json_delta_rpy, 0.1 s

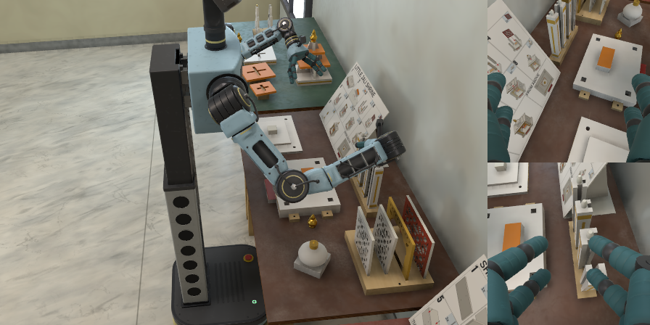R 528 -147 244, 5 75 -66, 99 -10 -3, 37, tips 19 -27 131, 19 26 131, -19 26 131, -19 -27 131. L 411 311 296, 28 -77 -58, -94 -34 0, 112, tips 19 66 131, 19 -66 131, -19 -66 131, -19 66 131. Base. Camera 24 -1365 1198, 6 79 -62, 99 -10 -3

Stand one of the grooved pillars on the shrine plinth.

{"right": {"position": {"x": 7.4, "y": 2.6, "z": -12.4}, "rotation": {"roll": 1.8, "pitch": -0.5, "yaw": 1.1}}}
